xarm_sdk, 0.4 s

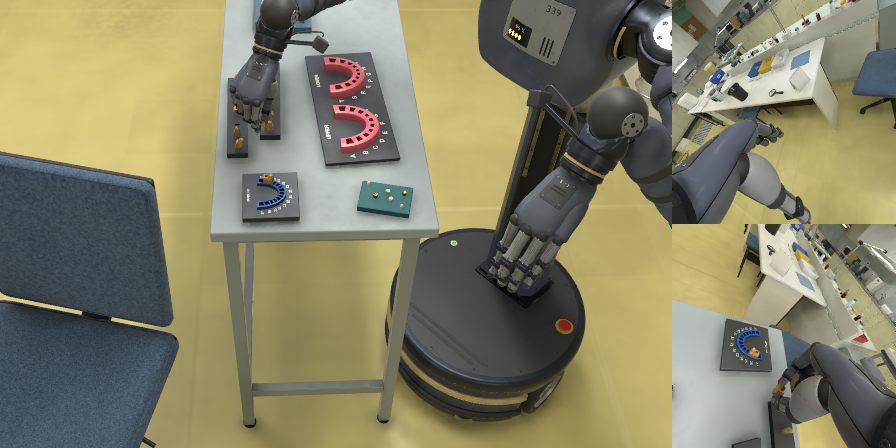R 477 -353 102, 2 0 -100, 94 33 1, 3, tips 15 34 124, 16 59 125, 6 44 69, -10 41 61, -22 40 55. L 534 298 334, 0 0 -100, -100 0 0, 96, tips 15 12 123, 21 -106 124, 4 -106 125, -13 -107 122, -28 -104 102. Base. Camera 1223 611 1178, -47 -46 -75, -73 69 3
right.set_servo_cartesian([476.5, -352.7, 101.8, 179.2, 0.5, 109.5])
right.set_gripper_position(26)
right.move_thumb(15.3, 33.7, 123.9)
right.move_index(15.6, 59.4, 125.2)
right.move_middle(6.2, 43.7, 68.5)
right.move_ring(-9.7, 41.3, 60.9)
right.move_little(-21.6, 40.2, 54.8)
left.set_servo_cartesian([533.6, 297.8, 334.0, 180.0, 0.0, -89.9])
left.set_gripper_position(850)
left.move_thumb(15.0, 12.0, 123.1)
left.move_index(21.1, -105.7, 124.2)
left.move_middle(4.0, -106.2, 125.3)
left.move_ring(-12.6, -106.9, 121.5)
left.move_little(-28.2, -104.4, 102.2)
base.move(0.0, 0.0, 0.0)

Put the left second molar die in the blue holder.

right.set_servo_cartesian([525.6, -300.4, 92.6, 178.6, -0.1, 126.3])
right.set_gripper_position(0)
right.move_thumb(15.5, 36.9, 123.0)
right.move_index(15.7, 56.0, 124.2)
right.move_middle(5.8, 43.8, 68.9)
right.move_ring(-9.8, 41.4, 60.4)
right.move_little(-21.3, 40.3, 54.8)
left.set_servo_cartesian([533.6, 297.8, 334.0, 180.0, 0.0, -90.0])
base.move(0.2, 0.0, 0.0)
